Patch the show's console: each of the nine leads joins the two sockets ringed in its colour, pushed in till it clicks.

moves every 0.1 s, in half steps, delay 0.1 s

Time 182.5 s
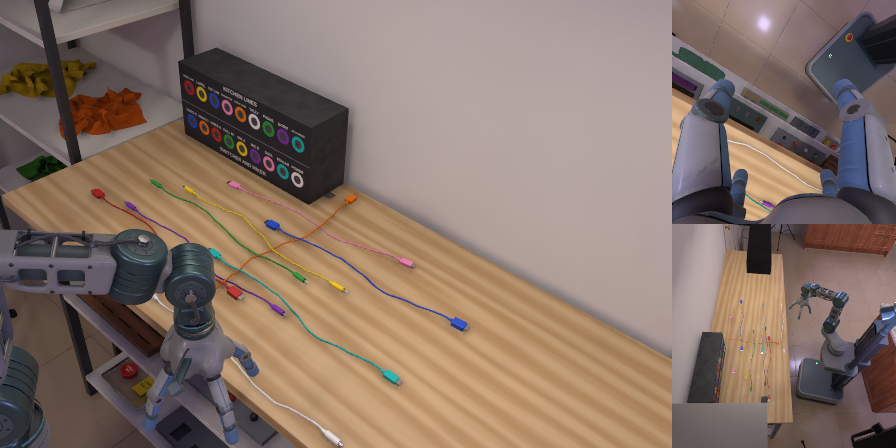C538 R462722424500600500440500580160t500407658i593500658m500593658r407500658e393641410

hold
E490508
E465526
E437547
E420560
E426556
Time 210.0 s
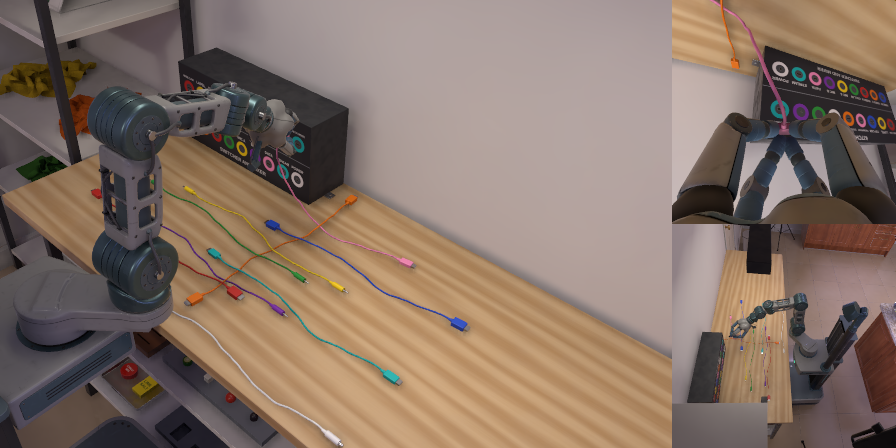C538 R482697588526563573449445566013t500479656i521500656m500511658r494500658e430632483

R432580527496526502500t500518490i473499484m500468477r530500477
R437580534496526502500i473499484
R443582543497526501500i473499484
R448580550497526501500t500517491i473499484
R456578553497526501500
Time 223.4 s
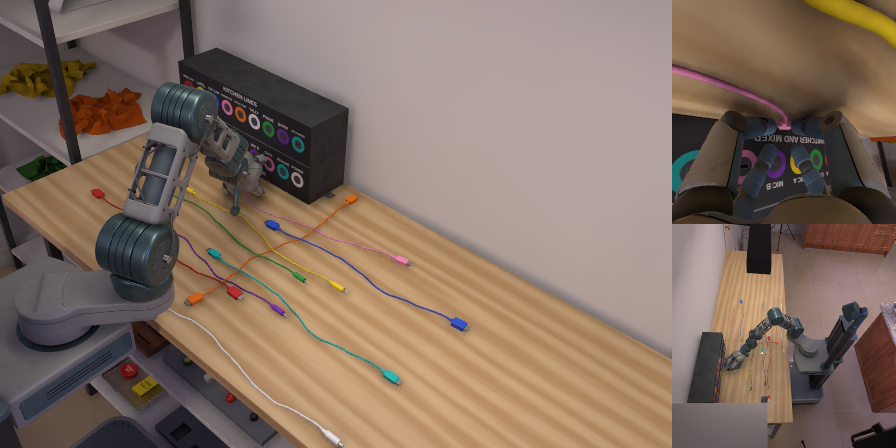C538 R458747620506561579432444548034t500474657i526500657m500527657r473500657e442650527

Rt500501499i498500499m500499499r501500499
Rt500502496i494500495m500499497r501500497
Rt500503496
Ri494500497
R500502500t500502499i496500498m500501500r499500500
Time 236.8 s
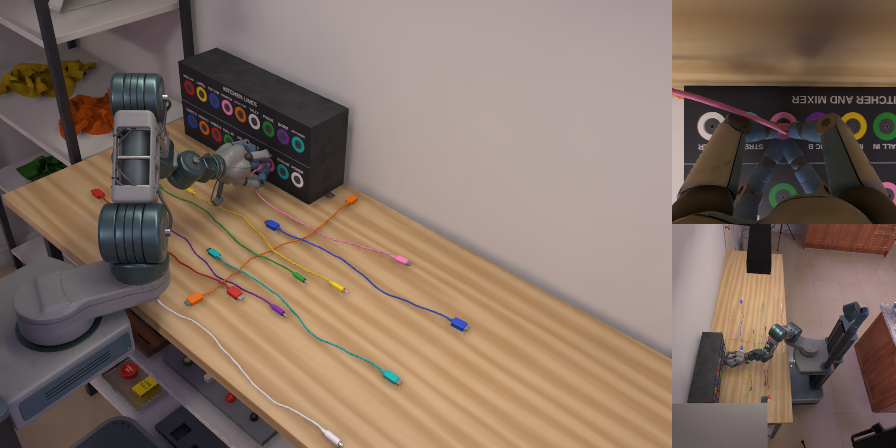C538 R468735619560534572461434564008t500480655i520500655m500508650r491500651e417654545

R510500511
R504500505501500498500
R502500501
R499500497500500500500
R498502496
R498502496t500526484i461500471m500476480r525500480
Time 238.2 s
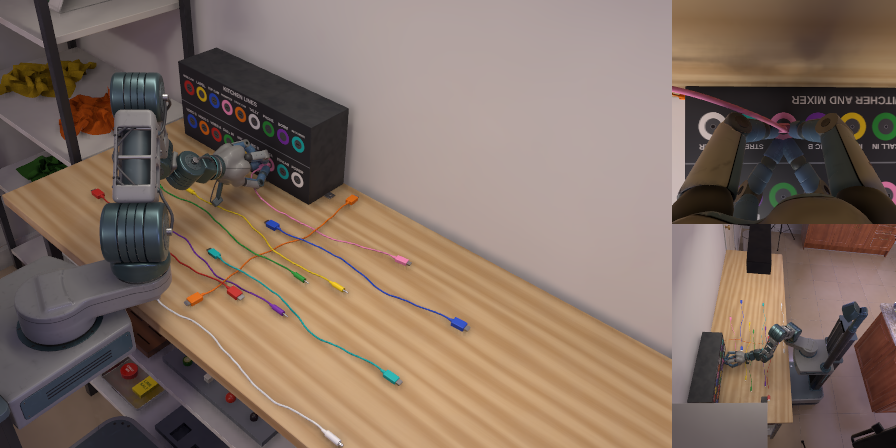C538 R468735619560534572461434564009t500480655i520500656m500508650r491500651e416654545

R498500499t500499500i501500500m500501500r499500500
R500500500t500497500i503500500m500503500r497500500
Rt500496500i504500500m500504500r497500500
R502502501
hold
R500500500t500501500
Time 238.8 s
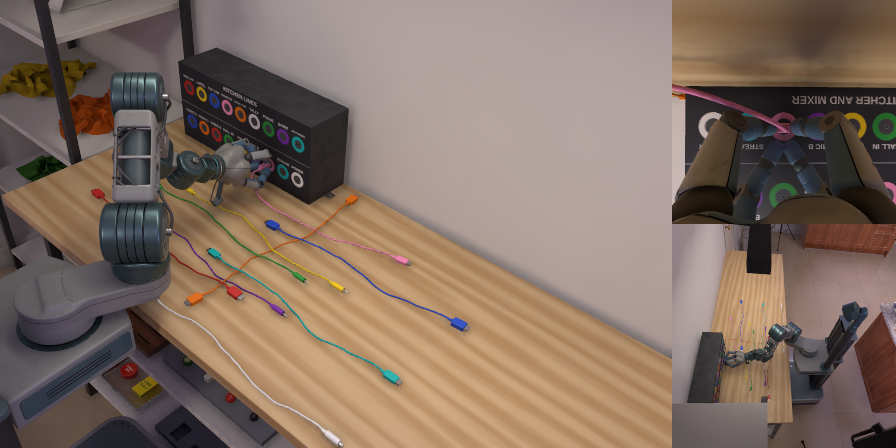C538 R468735619560534572461434564019t500475656i525500657m500513651r486500652e416653545

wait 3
R496496495
R490490489
R485482482495500504500
R482476480489500510500
R481472477481502516500t500499500m500506502r494500502
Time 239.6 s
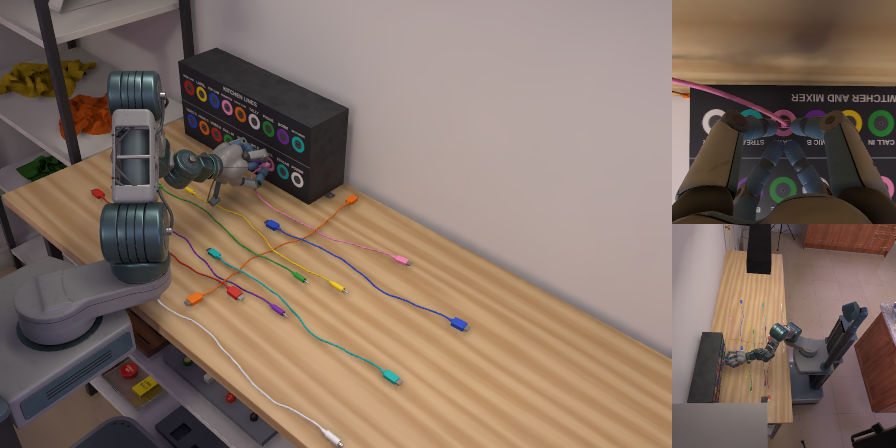C538 R466733617560536572462434565018t500476656i526500657m500513651r486500652e416651542

R481470474474500519500t500498501i501500500m500510504r491500504
R475472475473492521500t500497501i502500501m500511505r489500504
R472476476473484521500t500498501m500509504r492500504
R471482482475476518500
R470488488481470512500t500499500i499500500r497500501
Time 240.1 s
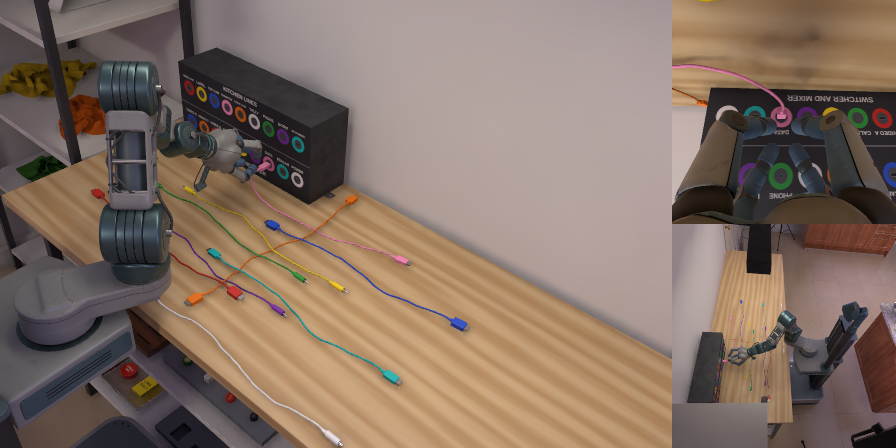C538 R460727610549559564469443576032t500473657i527500657m500524656r476500656e420637521

R471494494486466508500t500500501i499500500m500502501
R473498495489462507500r500500501
R473500495490462505500t500504499i494500498m500495498r507500498
R474502493491462504500t500501499i499500500m500501500r499500500
R474502496491462504500t500504498i495500498m500495498r505500498
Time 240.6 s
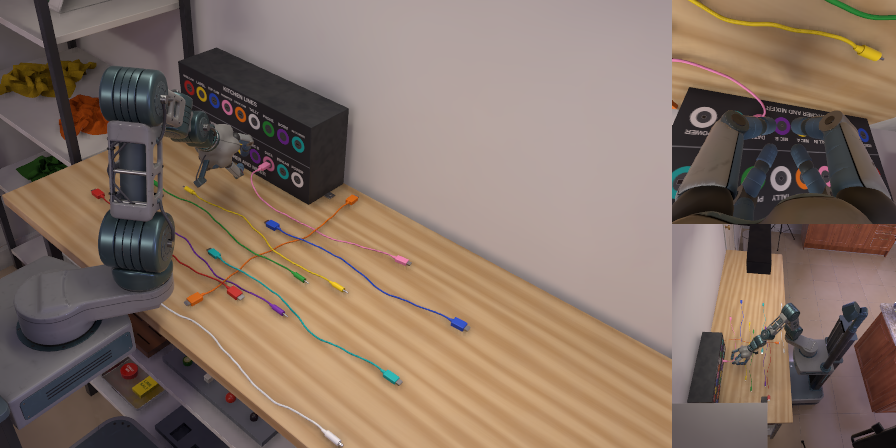C538 R451726608524571567450450571033t500474658i525500657m500526657r475500657e426635510

R474502496492462502500t500499501i501500501m500502501r499500501
R473502498492464502500t500503499i495500498m500496498r506500498
R473502498492464502500t500498501i502500501m500503501r498500501
R473502498490462501500t500504498i493500497m500494498r506500497
R476502497491462499500t500498501i503500502m500504502r497500502
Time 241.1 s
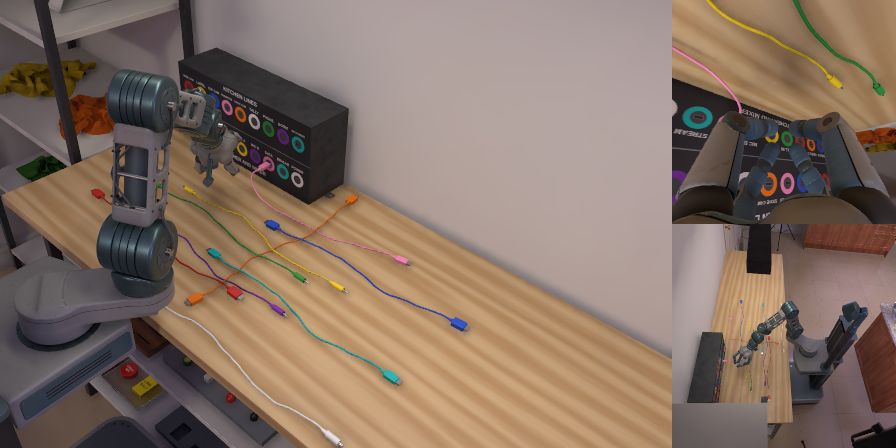C538 R443727607500576564429455554028t500476656i522500656m500524656r478500656e430635508

R475502499491464499500t500502499i498500499m500498499r503500499
R472502499491464499500t500497501i504500502m500504502r496500502
R472502499492464498500t500503499i495500498m500495498r504500498
R472502499492462498500t500507497i489500495m500489495r510500495
R473502498492462498500t500510496i485500493m500485493r515500493
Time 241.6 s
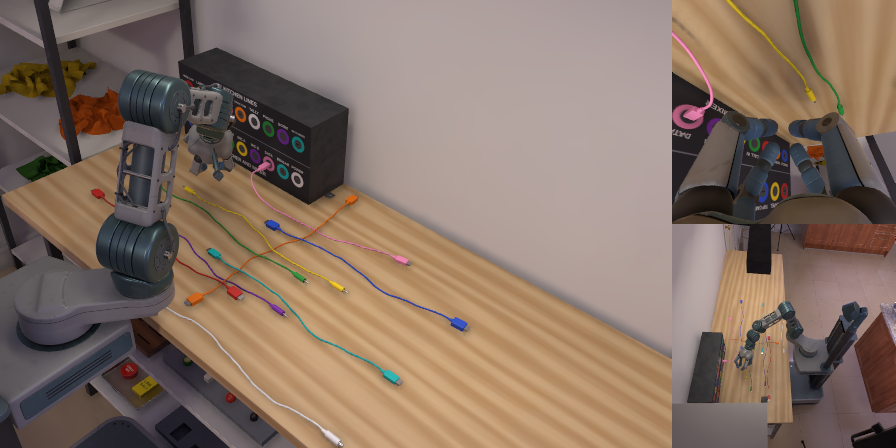C538 R435727606481582554414460530029t500476656i521500656m500524656r478500656e434637512

R473502498490464496500t500496502i507500503m500505503r493500503
R472504499491464495500
R471506501493464496500r488500505
R474514500495470497500
R477520503495478497500
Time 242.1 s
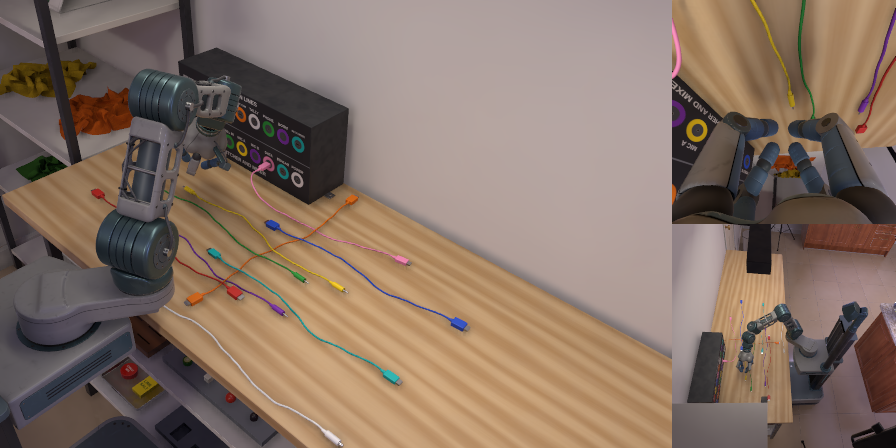C538 R427728606468586539407464502028t500476657i522500657m500523657r477500657e436640519

R484522504498486496500
R490522505
R495514504
hold
hold
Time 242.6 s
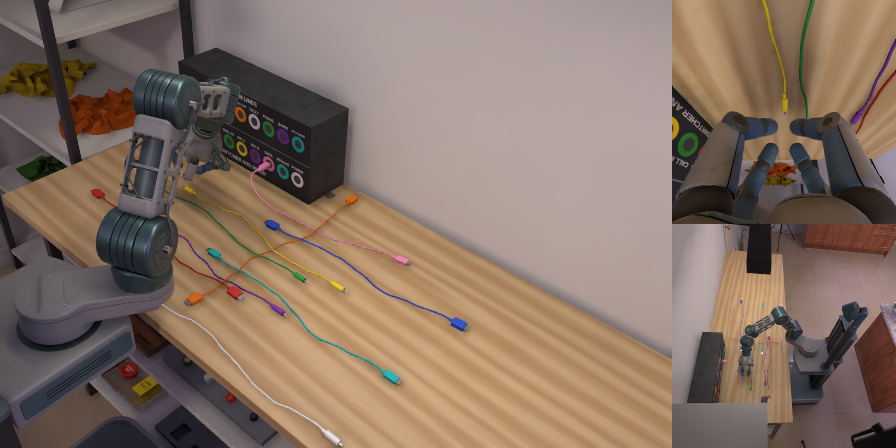C538 R423733607465588533406466492030t500475657i524500657m500524657r476500657e436643524

hold
hold
R499512502500498500500
R496526502500496500500
R494540506500494500500
R491548506500494500500
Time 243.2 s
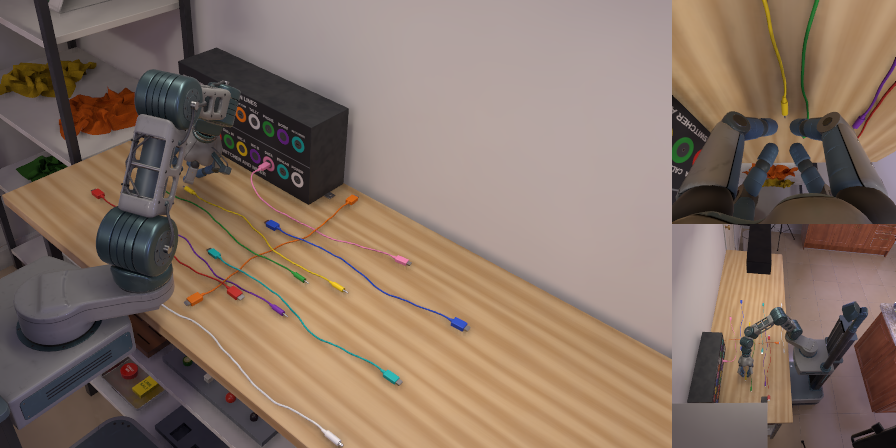C538 R423737607465588533406466490030t500475657i524500657m500524657r475500657e436644526

R494548506500496500500
R498542503
R500530500
R501518498
R501508498
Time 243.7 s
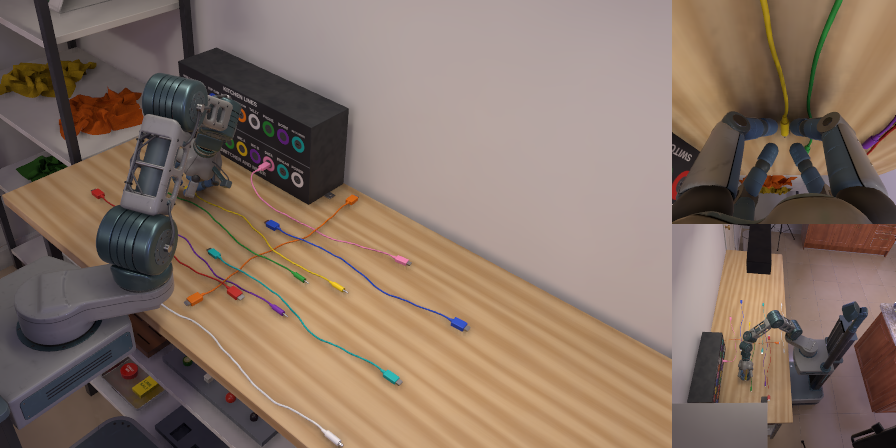C538 R422748608464588532407466488030t500475657i524500657m500524657r475500657e437648532

Ri501500500
R500504500
hold
Rt500499501i502500501
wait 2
R500502500i503500501
R499500497t500498501
R499500497499498502500
R500500496t500498501
Ri502500501
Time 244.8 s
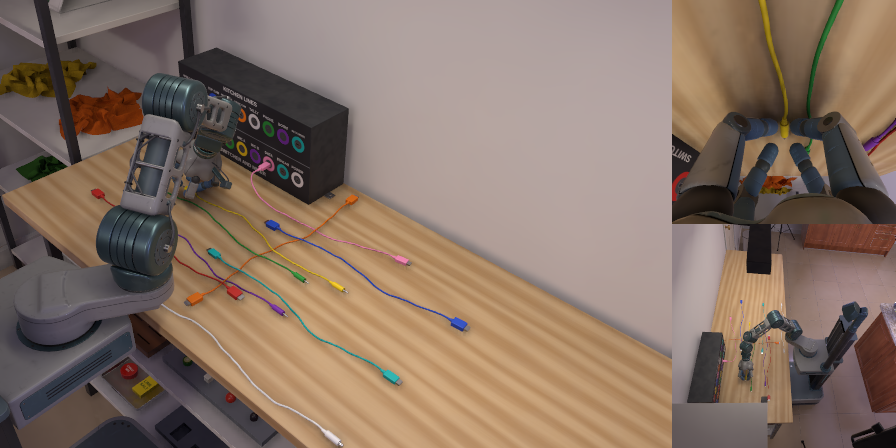C538 R422748608464588532407466487030t500476658i525500657m500524657r475500657e437648532

hold
R500502500500500500500t500505500i496500500m500495500r504500500
Ri495500500
R500500500t500506500i495500500m500495500r505500500
Rt500506500i495500500m500495500r505500500
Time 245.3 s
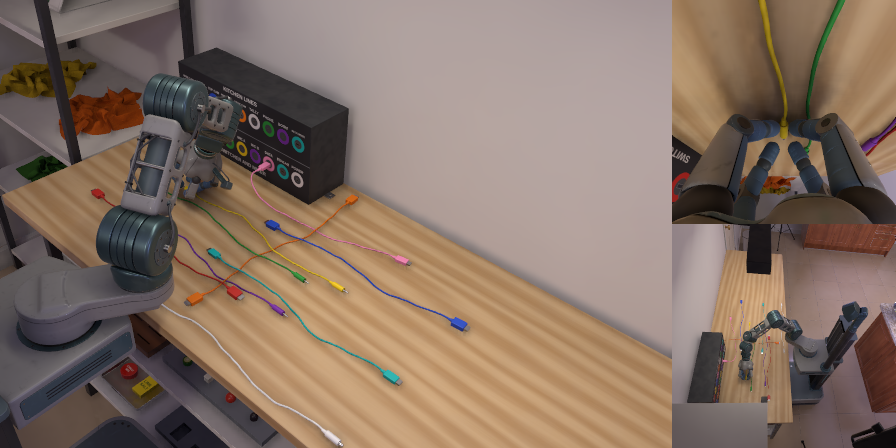C538 R422748608463588531407466487023t500479658i522500657m500521657r478500657e437649532

Rt500506500i495500500m500495500r505500500
Rt500506500i495500500m500495500r505500500
Rt500506499i500500499m500495500r505500500
Rt500507499i500500499m500495500r505500500
Rt500507499m500495500r505500500
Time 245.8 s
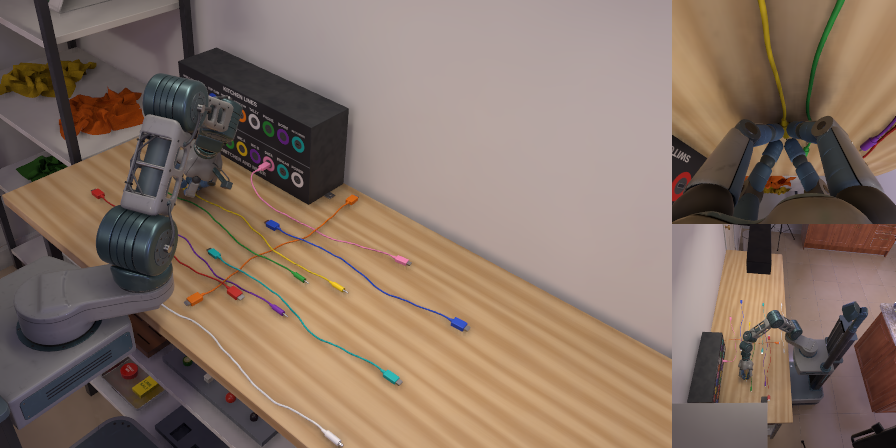C538 R422748608463588531407466487007t500488658i519500658m500514658r486500657e437648532

Rt500506500m500495500r505500500
Rm500494500r506500500
Rr507500499
Rt500510495i489500495m500489494r513500493
Rt500516490i478500489m500478486r523500485
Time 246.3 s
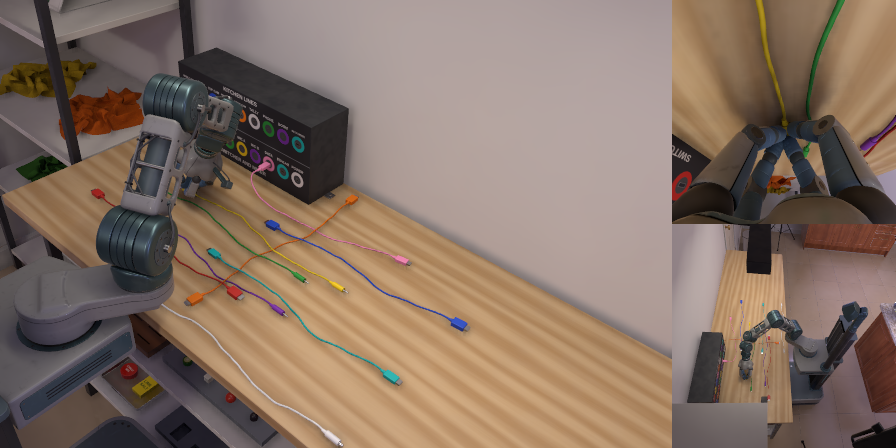C538 R422748608463588532407466487000t500491659i519500658m500510659r488500660e437648532

Rt500522486i472500484m500471480r531500479
Rt500517490i480500490m500480487r523500486
R500502500t500516491
hold
Rt500517490i479500488m500479486r524500485
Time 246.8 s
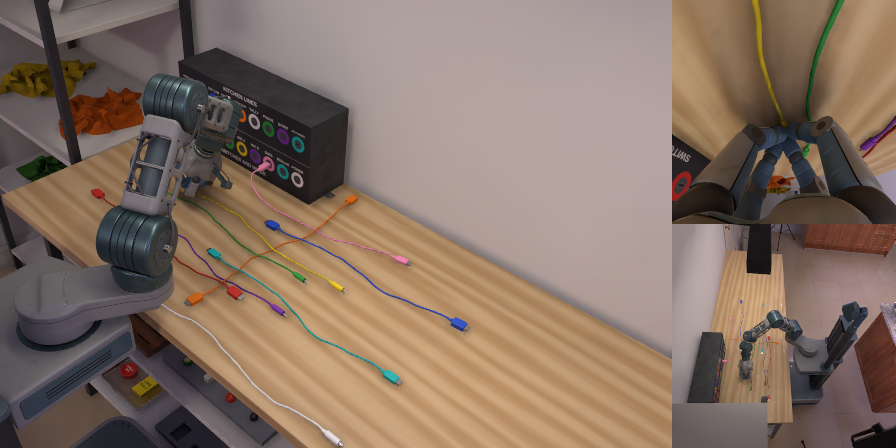C538 R422748608463587532407466487000t500493659i517500657m500507658r489500659e437648532

Rt500519488i477500486m500477484r526500483
Rt500520487i474500484m500475482r529500481
Rt500521487i473500483m500474481r530500480
hold
hold
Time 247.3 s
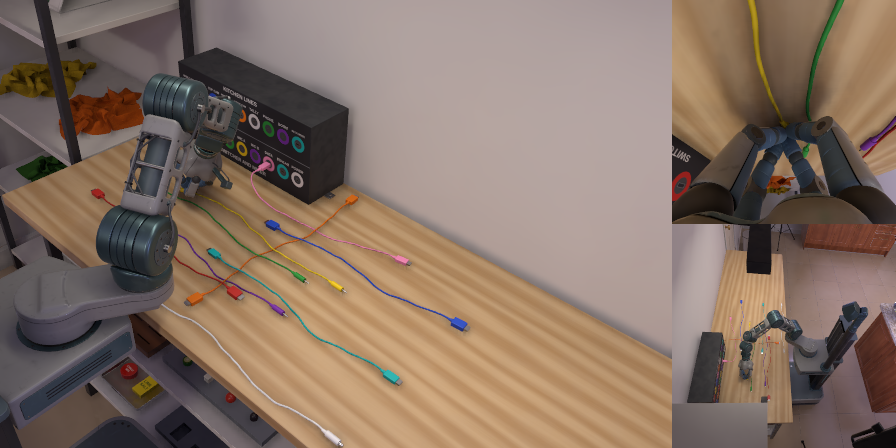C538 R422748608463588531407466487000t500493658i517500657m500507657r489500659e437648532

hold
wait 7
R500500500t500518489i476500486m500478484r526500483
R500498500t500504495i488500493m500493493r511500491
Rt500488499i503500499m500511499r493500498
R502496501t500483500i508500500m500517501r487500499
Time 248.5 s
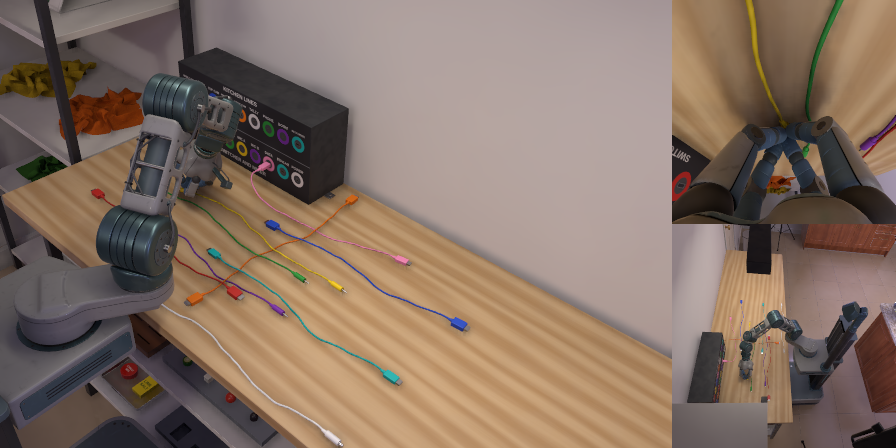C538 R422748608463588531407466487000t500492658i517500657m500508657r488500658e437648532

R502496501t500483500i510500501
R500494500t500492500i507500501
R501484498i502500501
R502472497t500501500
R506456494
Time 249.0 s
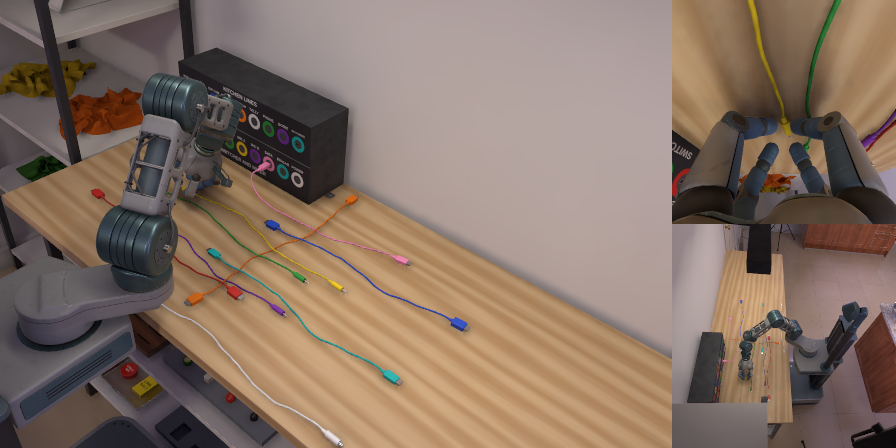C538 R422746608463588531407466487030t500474657i525500657m500524658r476500657e437648531

R508444495
R508452495
R504468498
R501484498
R500494500
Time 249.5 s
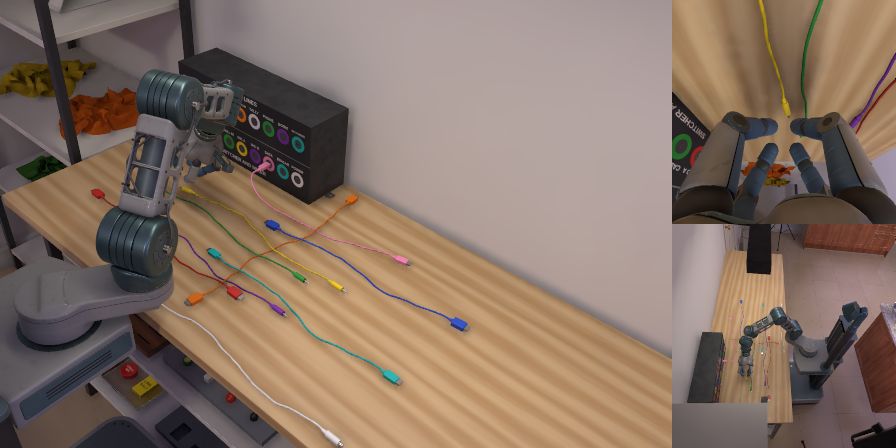C538 R424735606463588532407466487030t500475657i525500658m500524658r476500657e436644526

hold
R500500500
hold
hold
R497508501500494500500
R493518503500488500500
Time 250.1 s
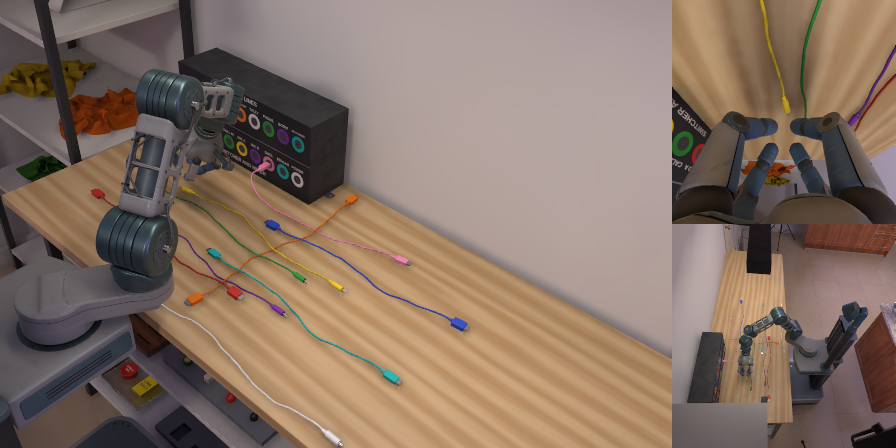C538 R424734606463588531407466487030t500475657i525500658m500524658r476500657e436643526

R490528508500480500500
R488536509500474500500
R489548507500478500500
R492552505500484500500
R496542502
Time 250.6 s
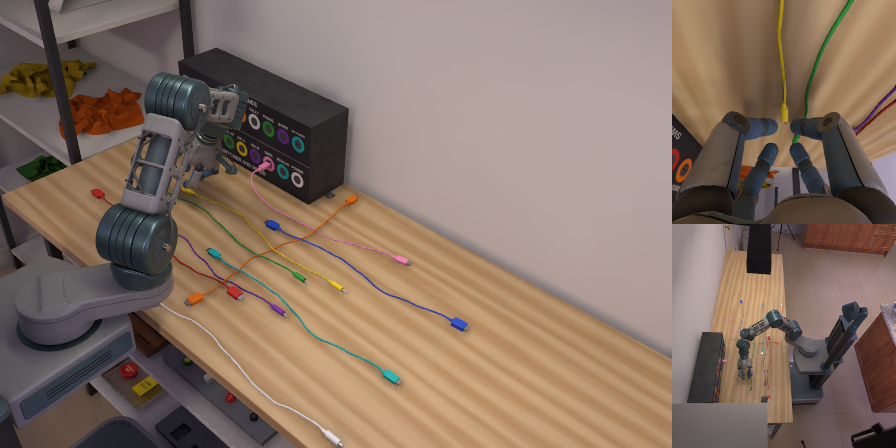C538 R421742608458588524411466471030t500475657i525500658m500524658r476500657e438649533

R500528500
R500512500e504512500
R500504500500500500500i501500500
hold
hold
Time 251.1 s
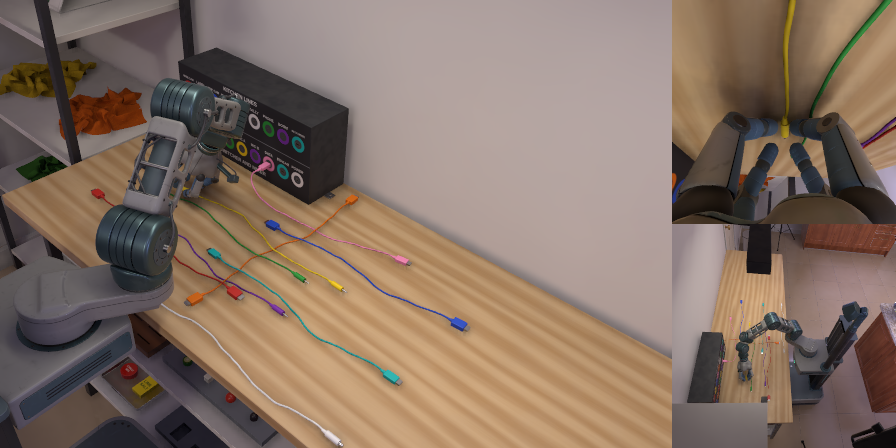C538 R421748608458588523412466468029t500476657i523500657m500524658r476500657e440653536

R501500498t500499501
R502498497i502500501
R503498495500498500500i503500501
R506500494t500498501i501500500
hold
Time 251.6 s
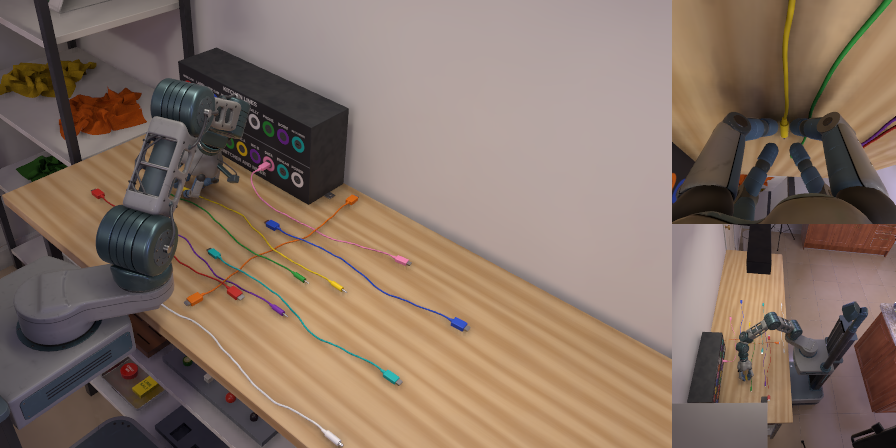C538 R421748608457588523412466467030t500476658i524500658m500524658r476500657e440653536

hold
R500500500t500505500i495500500m500494500r505500500
hold
Rt500506500i495500500m500494500r505500500
Rt500506500i495500500m500494500r505500500
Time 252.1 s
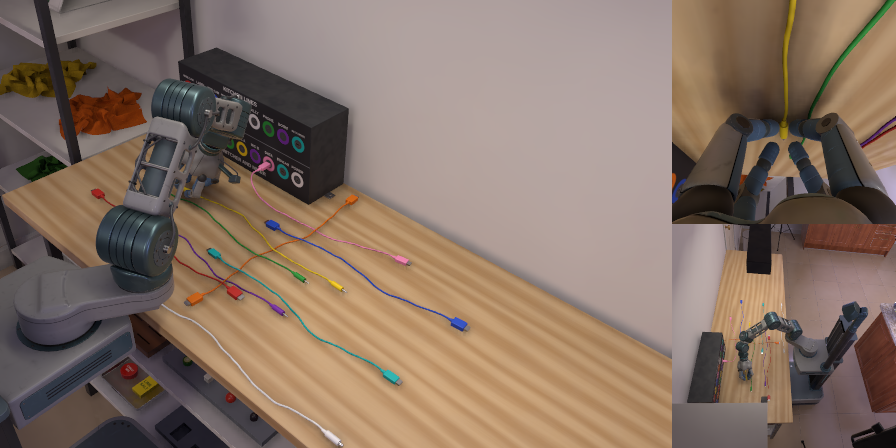C538 R422748607457588523412466467025t500478658i523500657m500522658r478500657e440653535

Rt500506500i495500500m500494500r505500500
Rt500506500i495500500m500494500r505500500
Rt500506500i494500500m500494500r505500500
Rt500507499i494500499m500494499r505500500
Rt500508499i492500499m500494500r505500500
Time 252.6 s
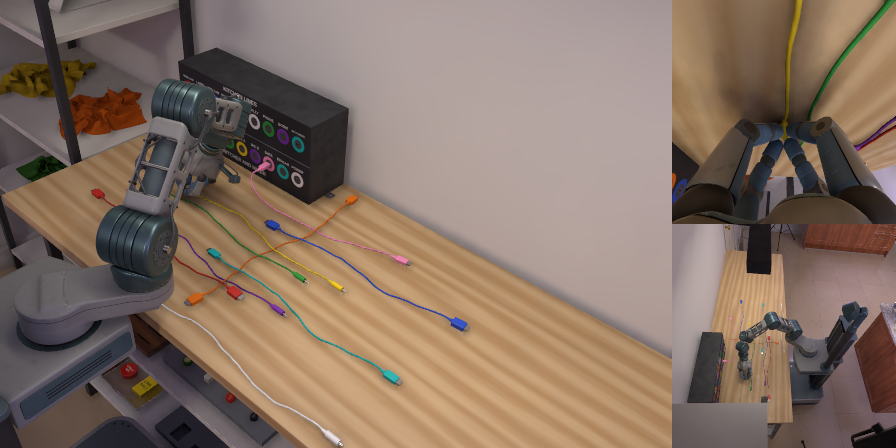C538 R421748607457588523412466467007t500486659i517500659m500512658r486500658e440653535

Ri491500498m500495499r506500499
Rr507500499
Rt500506497i493500497r504500498
Rt500513493i483500491m500486492r513500492
Rt500519489i473500484m500476485r523500485
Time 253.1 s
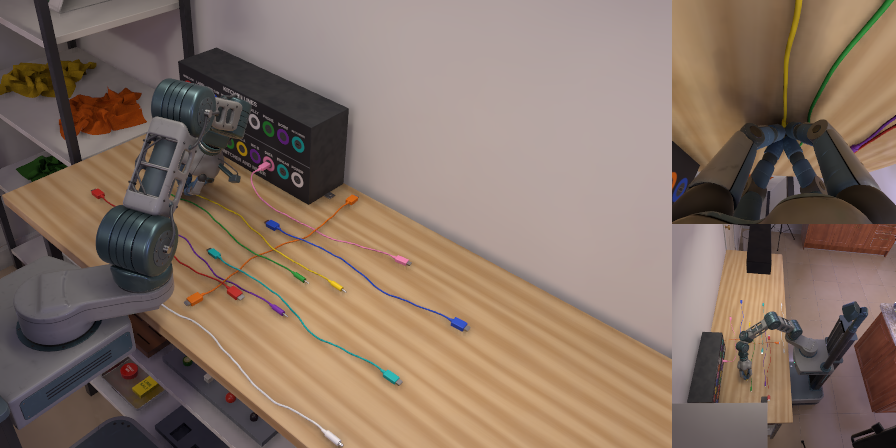C538 R422748607457588523412466467002t500489660i516500660m500510659r488500659e440653535

Rt500524486i467500479m500470480r529500481
hold
hold
hold
hold
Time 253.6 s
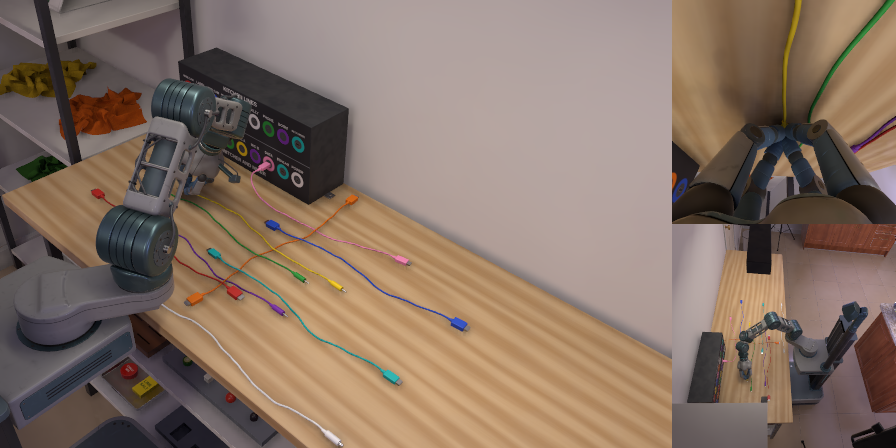C538 R422748607458588523412466467000t500490660i514500659m500507658r489500658e440653535

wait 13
R500494500
R500482500
R500464500
R500452500500502500500
R502444504500510500500
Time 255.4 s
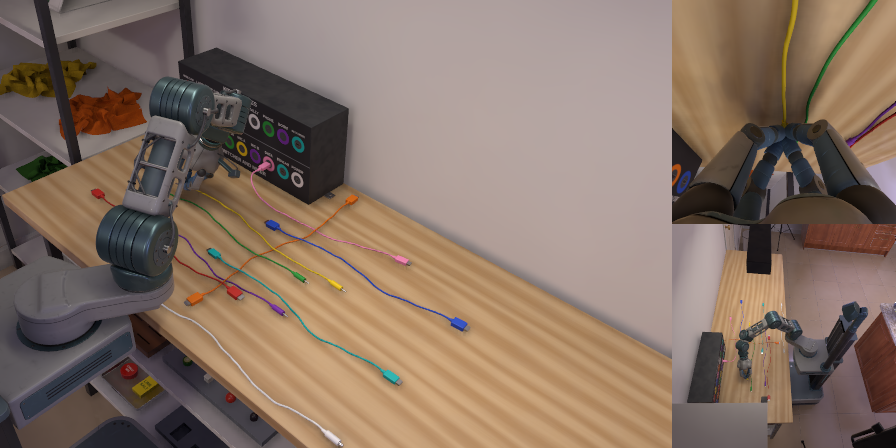C538 R422743607458588523412466467000t500490660i514500659m500507658r489500658e440651534

R504446505500520500500
R507462507500528500500
R508480510500534500500
R510492511500536500500
R510496511500536500500
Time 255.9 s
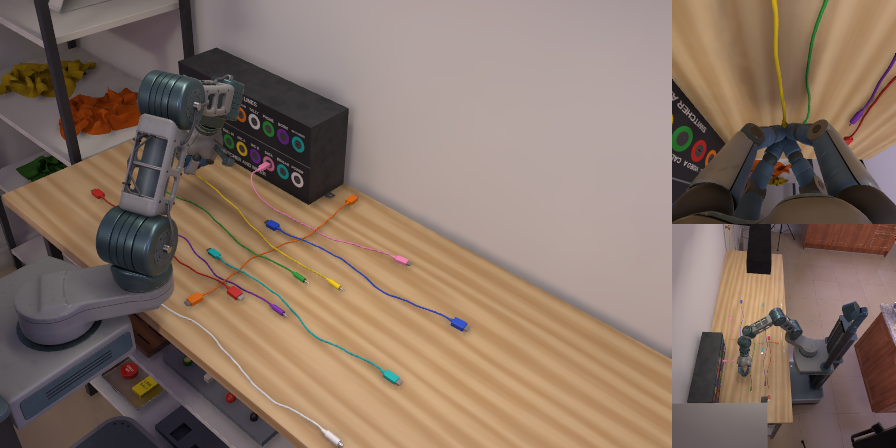C538 R423733609464588532407466488000t500490660i514500659m500507658r489500658e437645528

R509498508500536500500
R508500510500538500500
R508498510500538500500
R508498510500536500500
R510500511501536498500
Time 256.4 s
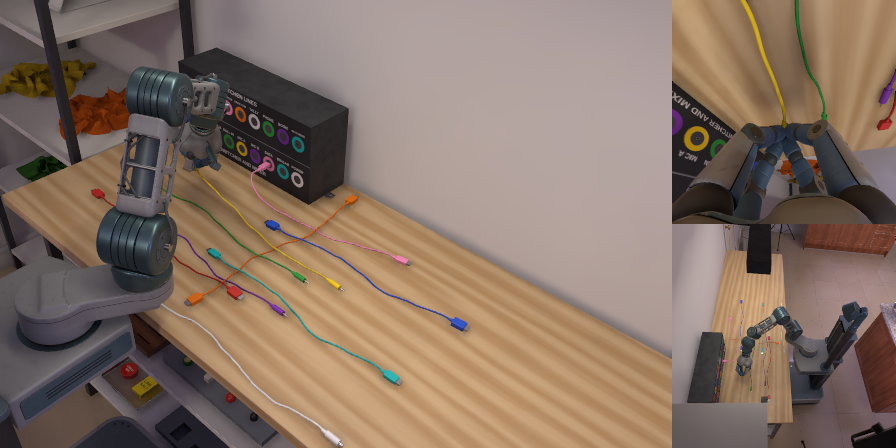C538 R426732612476588542408465520000t500490660i514500659m500507658r489500658e433641523

R510500511501538498500
R508500510500538500500
R508498510500536500500
R508500510500536500500
R507500511500536500500
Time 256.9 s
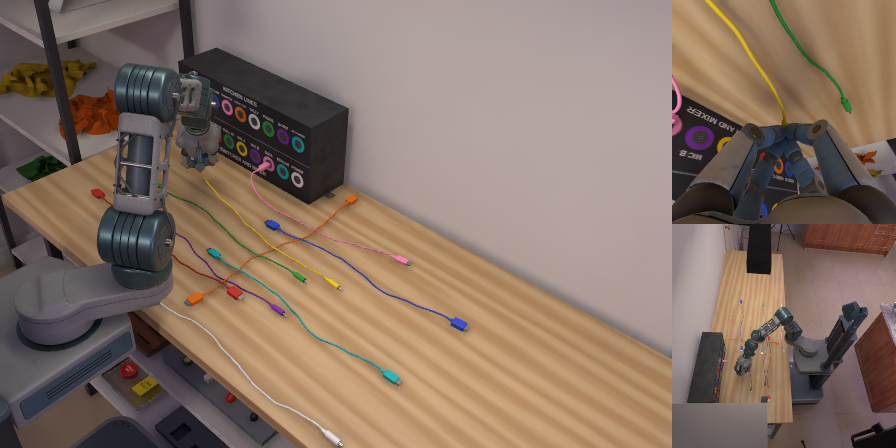C538 R429732615492587548421465550000t500490660i514500659m500507658r489500658e428639522

R508500510501538498500
R508500510499538497500
R508500510498538499500
R507500511500536500500
R510500511500536500500
